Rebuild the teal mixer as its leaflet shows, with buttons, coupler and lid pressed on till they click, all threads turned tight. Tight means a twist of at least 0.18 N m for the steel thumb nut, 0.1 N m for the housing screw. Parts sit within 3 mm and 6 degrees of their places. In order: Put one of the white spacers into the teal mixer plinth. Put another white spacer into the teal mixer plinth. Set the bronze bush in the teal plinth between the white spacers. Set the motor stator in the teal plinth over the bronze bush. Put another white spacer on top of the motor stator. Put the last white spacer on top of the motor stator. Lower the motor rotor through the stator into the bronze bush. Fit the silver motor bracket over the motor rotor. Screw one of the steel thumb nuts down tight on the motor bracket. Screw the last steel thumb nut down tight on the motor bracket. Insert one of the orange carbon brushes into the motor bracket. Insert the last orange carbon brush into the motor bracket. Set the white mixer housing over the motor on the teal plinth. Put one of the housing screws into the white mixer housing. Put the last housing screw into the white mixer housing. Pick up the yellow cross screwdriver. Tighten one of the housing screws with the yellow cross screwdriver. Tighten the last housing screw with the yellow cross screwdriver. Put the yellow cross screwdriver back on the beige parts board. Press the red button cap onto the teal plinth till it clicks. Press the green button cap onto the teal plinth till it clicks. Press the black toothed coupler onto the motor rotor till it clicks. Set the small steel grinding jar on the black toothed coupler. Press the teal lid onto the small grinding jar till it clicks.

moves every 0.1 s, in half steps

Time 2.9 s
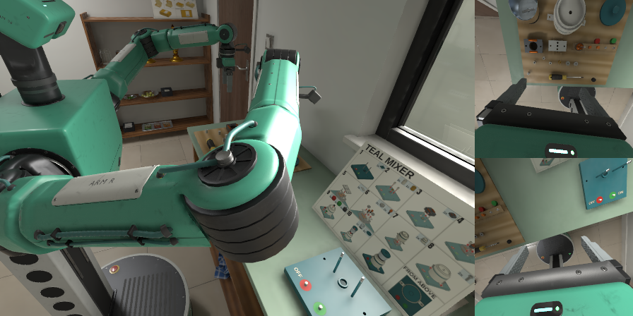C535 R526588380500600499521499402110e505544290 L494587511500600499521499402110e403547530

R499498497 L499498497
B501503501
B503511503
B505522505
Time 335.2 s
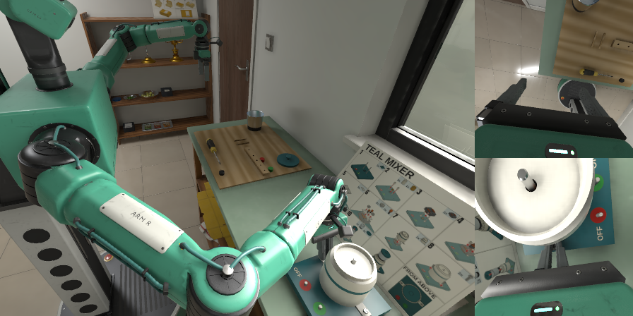C535 R569654346515596475407505463010e499592291 L463587548500600499535499406110e371546552

hold
R498498499500502500508 L503518477500516500494
R498496499e503492504 L510538453500536500486
R498478499 L515552438500548500500
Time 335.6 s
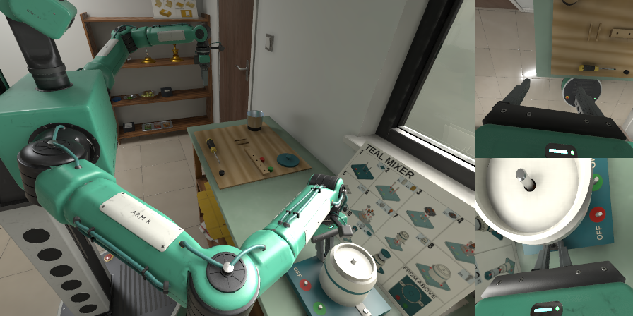C535 R569654346514596475407504464018e499591291 L465593541500600499518499402096e372547553

R498454499 L515558429500552500492
R498430499 L515562425500556500500e534504499
R498416499 L517562426501556498491e539502497
R496422498 L516562428501556498500e542504496
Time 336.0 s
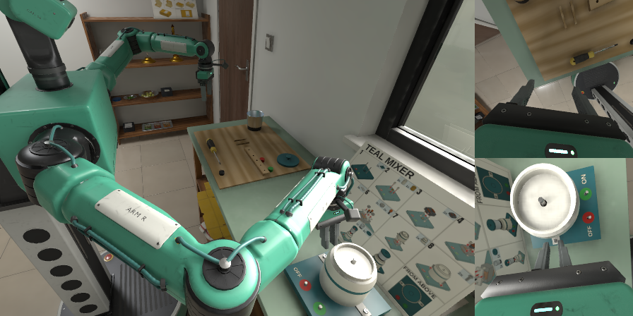C535 R569638346515596475407505464018e499586290 L469607525500600500476500403079e379548553

R498434499 L516562428500556500492e549506495
R500452500 L517562426500556500500e555506494
R498470499 L517562426498556499492e555506492
R498484499 L516562428498556499500
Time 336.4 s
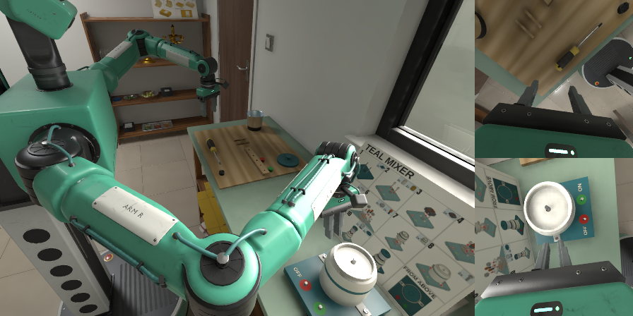C535 R569629346515596475407505464018e499582290 L473622509499600500437500422063e389550551

L516562428500554500492
L517562426500556500500
L518562428498554499495
L513564442499544497500e561518481
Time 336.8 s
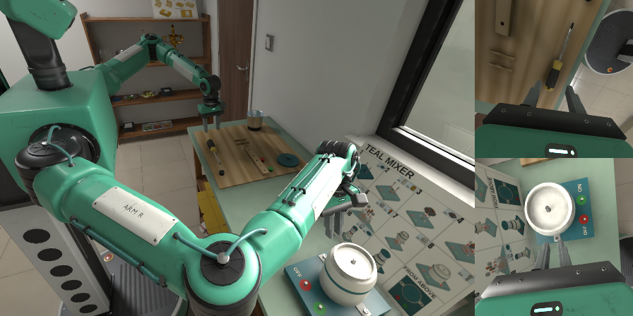C535 R569629346515596475407505464018e499582290 L477636493499600500411499454050e404553548

L508564457501534498500
L503552477500520500500
L499538493
L498520499
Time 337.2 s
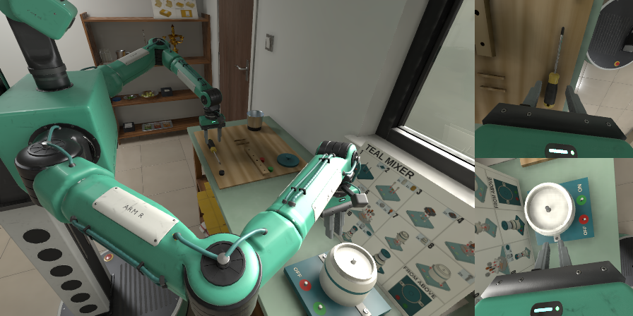C535 R569629346515596475407505464018e499582290 L477647489499600500406500466050e412558546

hold
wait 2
L497498501
R497498501
L495496502
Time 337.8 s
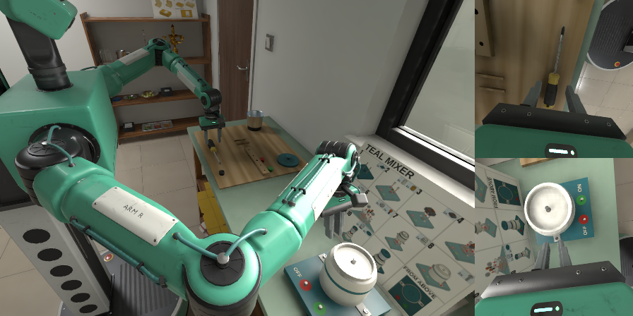C535 R569629346515596475407505464018e499582290 L477647489500600500406500466050e412558546

hold
hold
hold
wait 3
L499516502498500499500
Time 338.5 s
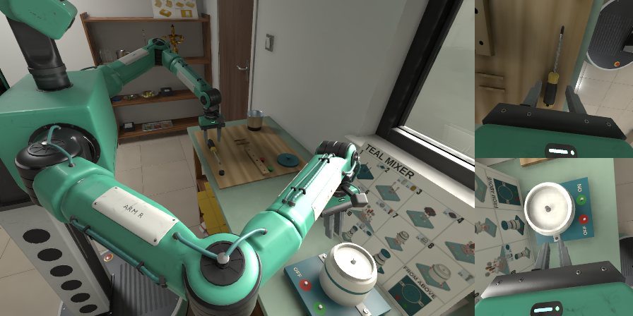C535 R569629346515596475407505464018e499582290 L477647489500600500406500466050e411558546

L501534503
L499544502
L497542501e516516495
L497536501
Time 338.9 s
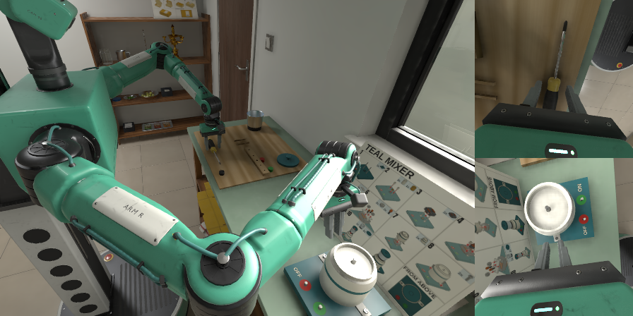C535 R569629346515596475407505464018e499582290 L477656489500600499406500466050e413562546

L500526500
L497516501
hold
hold
L498498499500500500468
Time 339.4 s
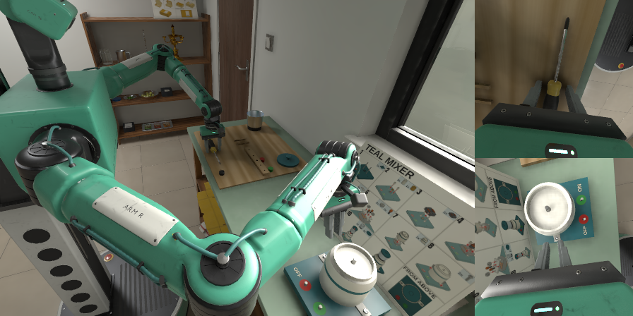C535 R569629346515596475407505464018e499582290 L477660490500600499406500465050e414564546

hold
hold
hold
L497494501
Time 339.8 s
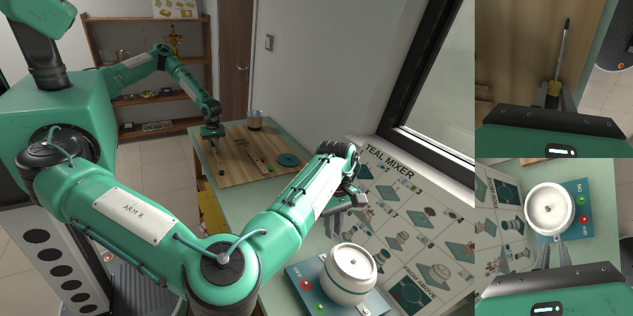C535 R569629346515596475407505464018e499582290 L477660489500600499406499465026e414564545

L498482499
L498466499
L498454499
L497450501
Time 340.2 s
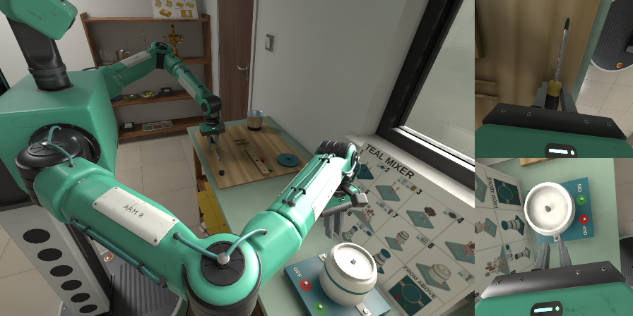C535 R569629346515596475407505464018e499582290 L477653489500600499406500465026e412561546

L497458501e494480499
L498472499e499482497
L498484499
L498494499
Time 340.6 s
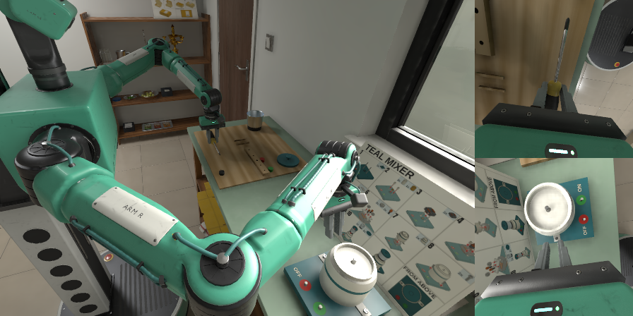C535 R569629346515596475407505464018e499582290 L477647489500600499406500466026e411558546

hold
hold
hold
R491490509496480498503 L503480495500494500500
R486482520491460496504 L508460488500488500500
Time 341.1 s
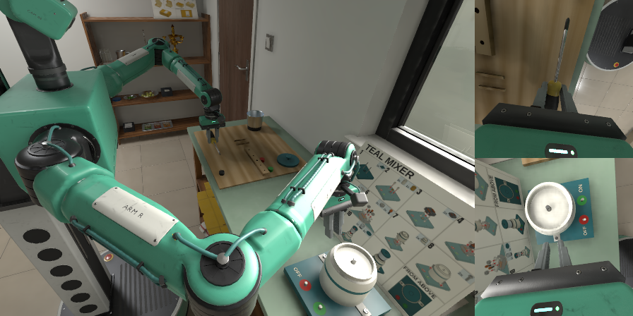C535 R569629347516595475409504458021e499582290 L478645489500600499407499464026e411557546

R483476525488450492500 L515458478504472502500
R482476527487448491503 L520468468505454503500
R484476528489448490500e496486491 L528474462505446503500e551476465
R484476528490450488503e493486487 L529476461505444503500e553474461
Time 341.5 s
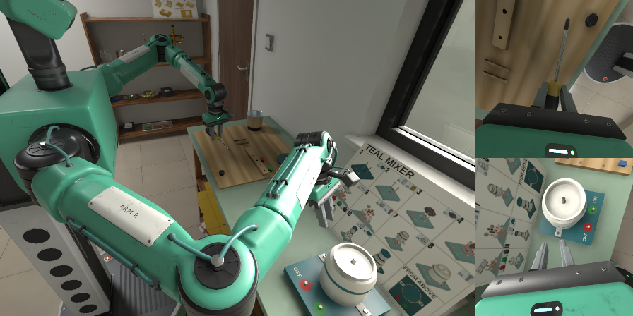C535 R565624353532591476433504426025e498580287 L483638483497600502422499437026e419552540

R482476527490450488500e491490487 L527474460504444504500e551478461
R482476531493448487500 L527476460504446504500e549482460
R482476531494448486500 L527476460504446504500e547486459
R482476531495448487505 L527474460502446505500e545488458
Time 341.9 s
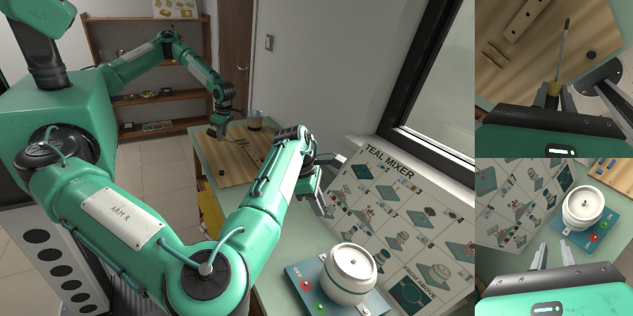C535 R562619359549586486467504406028e495578283 L489633474492600504455500411026e429547532

R481476533495448487500 L527474460502444505500e540488460
R480476535498450486503 L528476458502444505500e537488461
R480476535499450484500 L528476458499446506500e537492461
R480474535501448485500 L528476458499446506500e531492464
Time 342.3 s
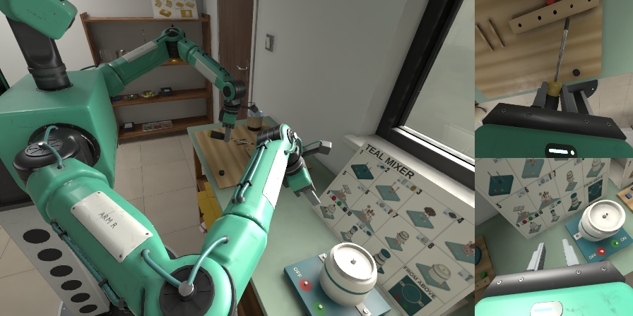C535 R558614367560580506506503400036e491577277 L496628464486599501496500400026e437544523

R478476536503448486500 L527476460499446506500e529494463
R478474536504448487505 L528476458497446505500e529496465
R475474537505448485500 L528476458497444505500e526494466
R475474537507448486500 L528476458497444505500
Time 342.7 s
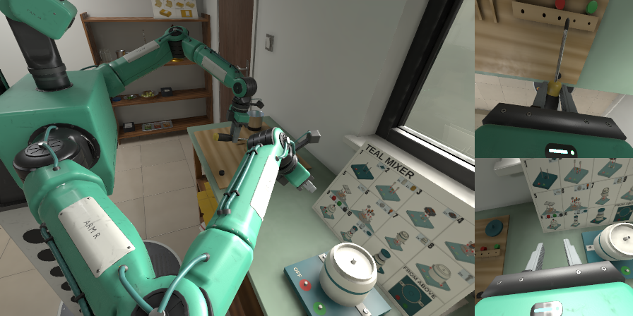C535 R554609374561573533545503411041e485577271 L502623455481598493538500407026e443542515

R472476538509448487500 L528474456496446504500
R472476538508448488505 L528474456496446504500
R471476537510448489500 L529476459496446504500e517492470
R471474537512448490503 L530476457494446504500e514490471
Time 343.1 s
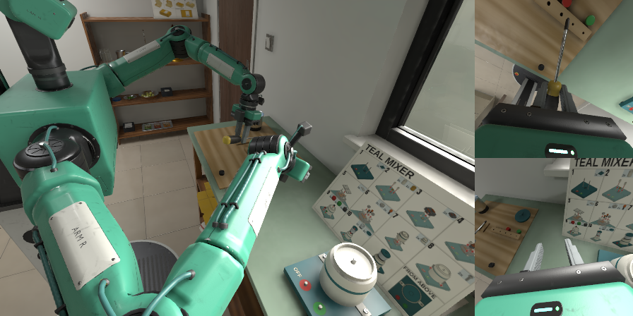C535 R548605383548565559577502436046e481578267 L509618445482597482572501431026e447540509

R469474536512448490500 L530474457492444503500e513492473
R468476533513448491500 L530474457492444503500
R467474535514448494500 L532474458493446501500
R467474535514448494505 L532476458493446501500
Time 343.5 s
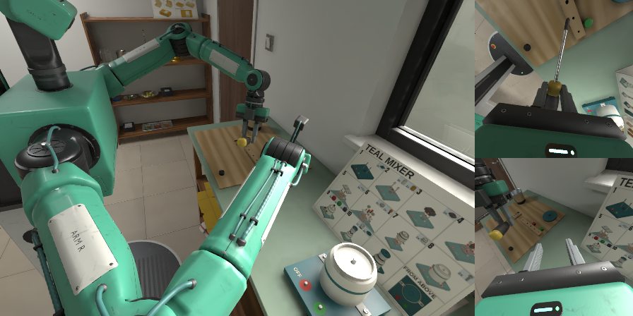C535 R542599390524555580595502470049e481580267 L517613435490595471594500467026e448538503

R465474534513446495500e524514523 L532474458493446501500
R463476531515448496500 L531476460493446501500e510496480
R467476526514454498500 L529478465494450499500e510498485
R471480522512462499500 L524480470494460499500e506494483
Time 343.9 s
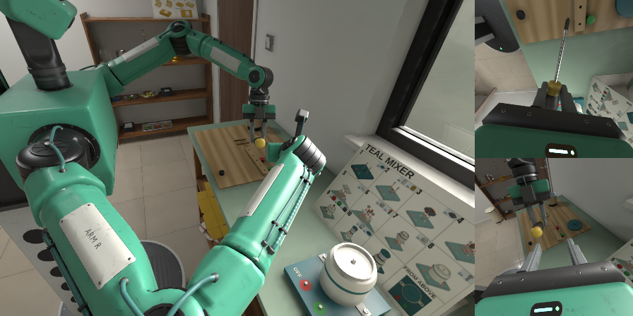C535 R535595396493546589600501508054e486583272 L524608426502594465600501507026e450535499

R479486516507474499500 L514486480495472497500
R488494512504486500503 L507490490496484498500
R489504521502494501500
R488512534
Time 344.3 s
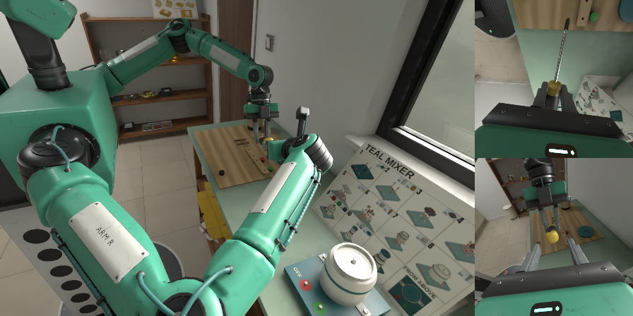C535 R532594400481542589598500521057e489585276 L527606422507593463598501521026e450534497

R486520547
R487524554
R486524555
R486522551
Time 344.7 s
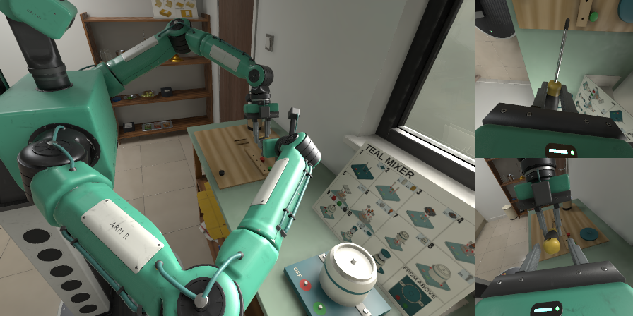C535 R530599411481542588598501521057e494588282 L527606423507593463598501521026e450534497

R488516541
R490510529
R495504515
R496500504
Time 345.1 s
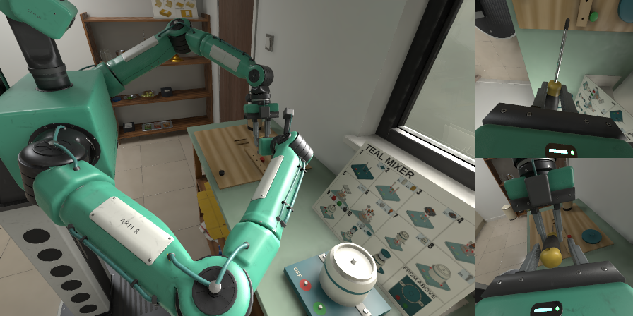C535 R528602417481542589598501521057e496590286 L527606423507593463598501520026e450534497

hold
hold
hold
L497498501
hold
R496498503
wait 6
R494490504
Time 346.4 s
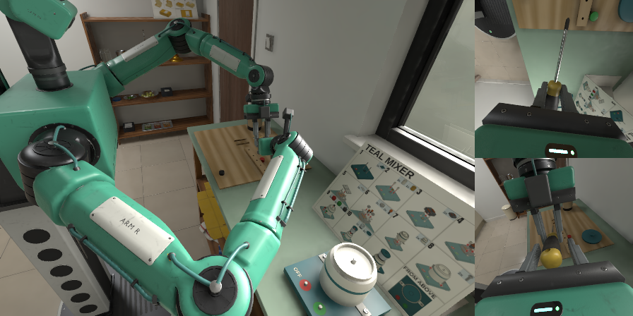C535 R528602417481542589598501521057e497590287 L527606422507593463598501520026e450534497

R488484505
hold
R495494502
hold
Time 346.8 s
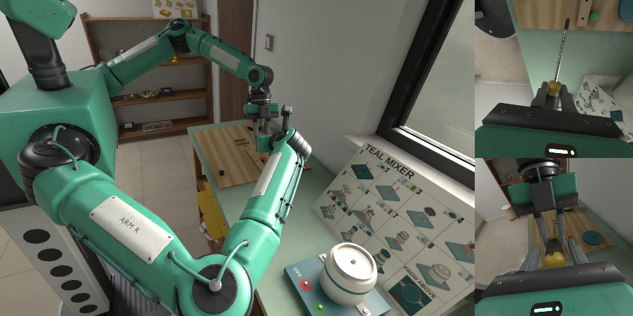C535 R527600418481542589598501521057e497589287 L527606422507593463598501520026e450534497

R497498501500500500460
R497498501500500500460
R497498501500500500460
R496498503500500500467
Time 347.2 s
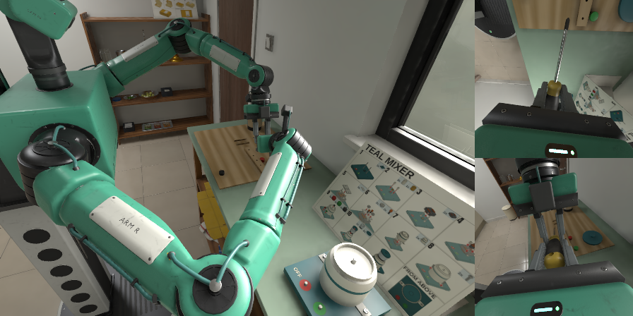C535 R527600418481542589598501521033e497589287 L527606423507593463598501520026e450534497

hold
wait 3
L497498501501498498524
L497494501
L495482506
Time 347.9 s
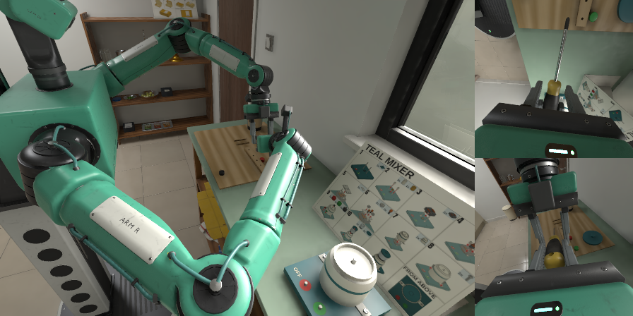C535 R527600418481542589598501521033e497589287 L527606422508593464598500521050e450533497

L493468514
L492452521
L492440525
L490440524e484480505
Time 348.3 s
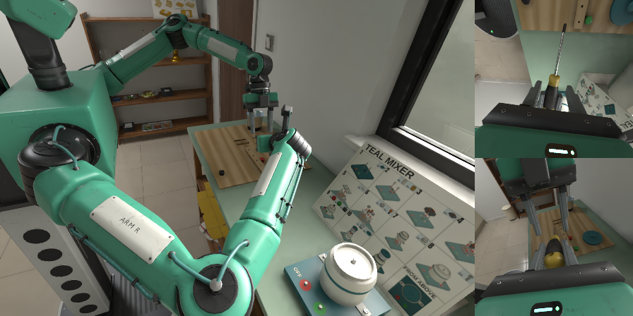C535 R527600418481542589598501521033e497589287 L526596426508593464598500521050e446530500

Re502494501 L492450521e488482501
L495462515
L496474509
R497498501 L496486504
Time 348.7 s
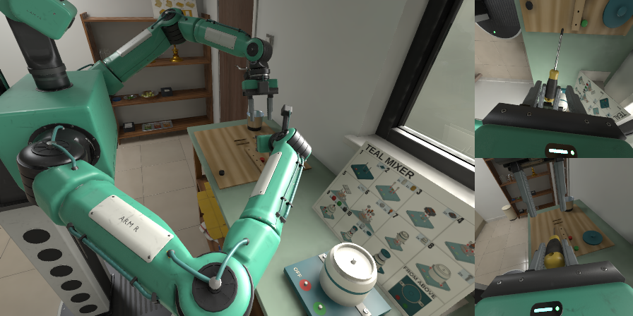C535 R527600418481542589598501521033e497588287 L525588430508593464598500521050e443526501

hold
hold
R508502475488486496500
R520506450477470493500
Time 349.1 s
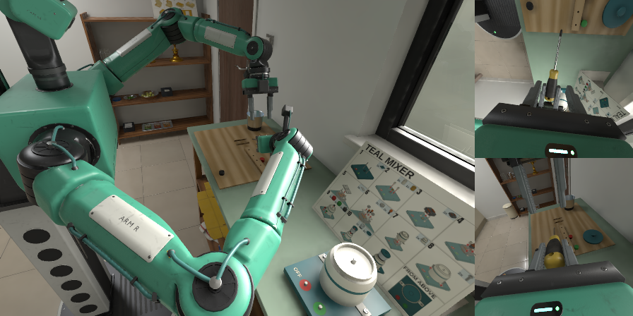C535 R528601416478546586597501525033e497587287 L525587430508593464598500521050e443526501

R528506436474460489500
R531508428473456487500
R533506425472456484500e523472538
R533508425471456481500e522468538
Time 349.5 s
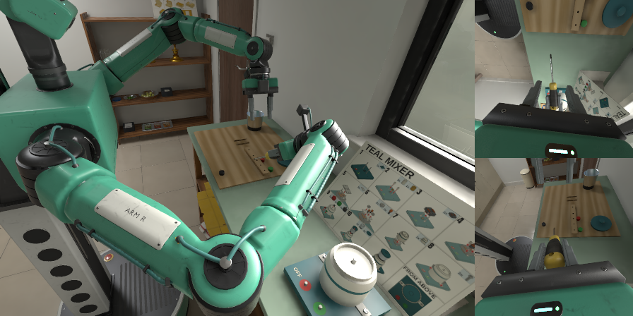C535 R536603400459564565584500554033e501583293 L525588430508593464598500521050e443526501

R533508425472456480500e522468540
R536508422474456476500e518474536
R538506423477454475500e515476532
R540506424479454474500e510472525
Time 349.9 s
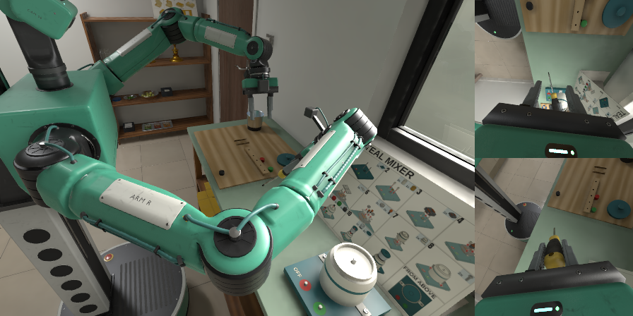C535 R544605383454581535562500579033e504577299 L525587430508593464598500521050e443526501

R542506425481456471500
R543504423484456470500
R545504424486456469500e496466496
R546506425489456468500e491462487
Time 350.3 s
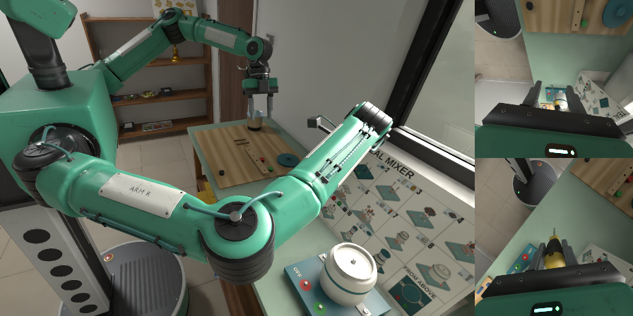C535 R554607366466593511532500595033e504571299 L525588430508593464598500521050e443526501

R547502427492456467500 L496498503
R546504429495456466500
R544508435496456467500
R539512444499462470500
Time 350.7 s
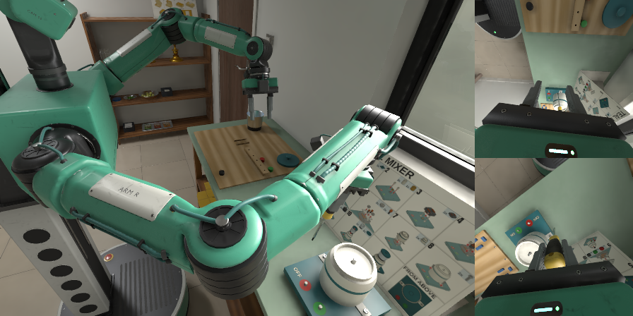C535 R565608351488599499499501600033e500568292 L525588430508593464598500521050e443526501

R523520467500478482500
R506526487501492494500
R500516500
hold
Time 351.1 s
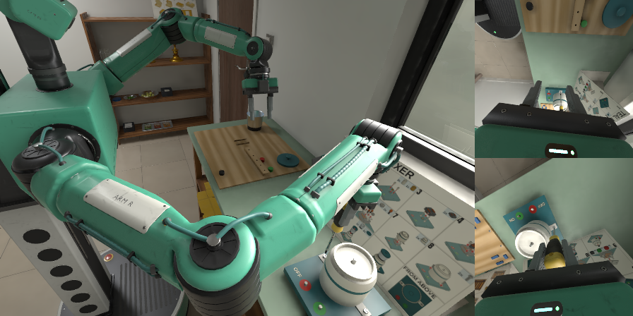C535 R569613346496600499488501599033e499571289 L525588430508593464598500521050e443526501

hold
hold
hold
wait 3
R497502501
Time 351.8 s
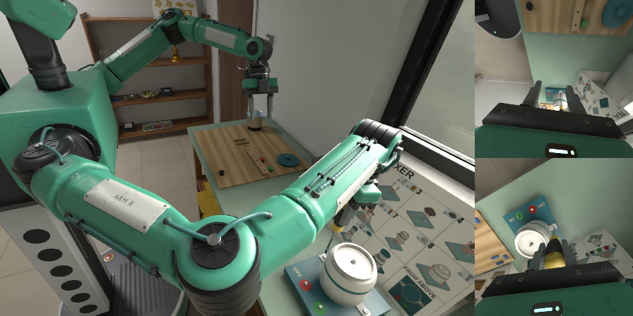C535 R569613346496600499488501599033e499571289 L525588430508593464598500521050e443526501

R498508499
hold
hold
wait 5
R496498500
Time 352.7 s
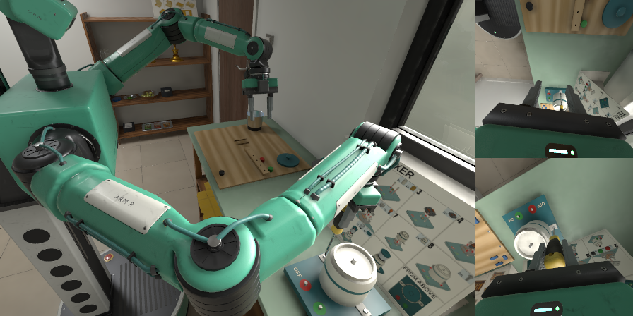C535 R569615346496600499488501599033e499571289 L525588430508593464598500521050e443526501

R496502500
R497506501
R497508501
R496508503
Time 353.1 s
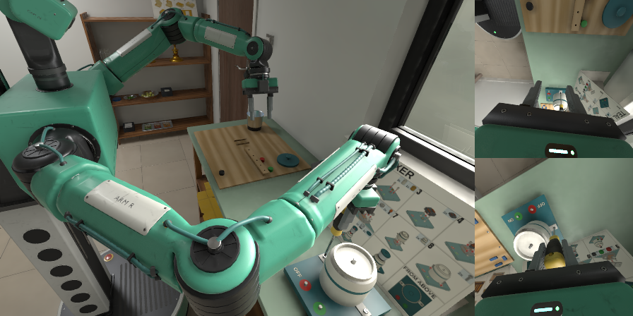C535 R569616346496600499488501599033e498572288 L525588430508593464598500521050e443526501

R496504503
R497496501
hold
hold
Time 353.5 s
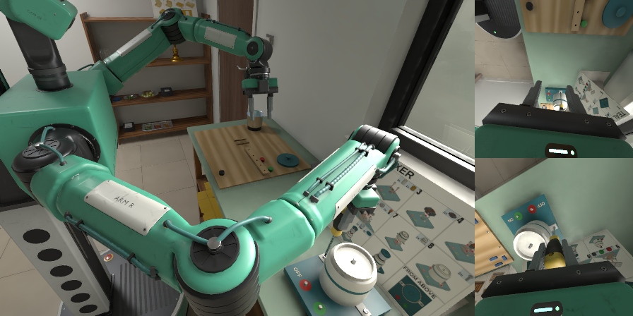C535 R569616346496600499488501599033e498572288 L525588430508593464598500521050e443526501

hold
hold
hold
R496502503
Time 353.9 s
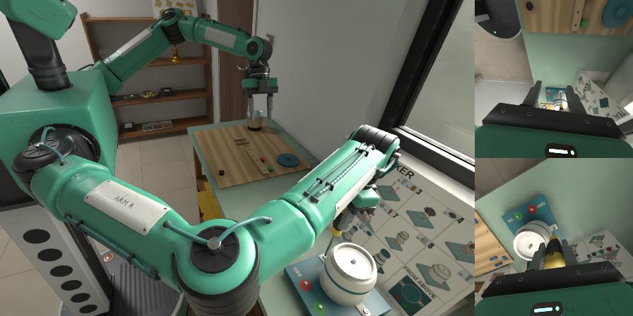C535 R569616346496600499488501599033e498572288 L525588430508593464598500521050e443526501

R496504503500508500500
R496506503500542500500
R497506501500580500500
R497506501502598501500e502506501
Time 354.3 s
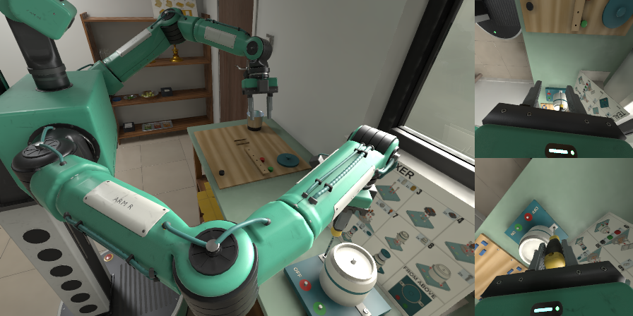C535 R569617346497600500529501596033e498573288 L525588430508593464598500521050e443526501

R499506502502602501500
R498504504500602500500
R496504503500602500500e497500496
R497504501500602500500
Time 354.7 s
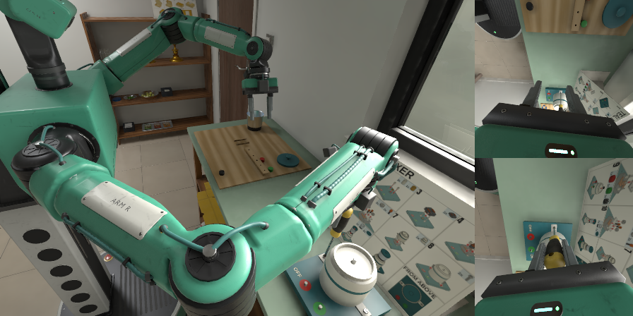C535 R569617346499600503588499548033e497573287 L525588430508593464598500521050e443526501

R499504502502602501500
R499504502500602500500e498502499
R499504502500602500500
R498504499502602501500
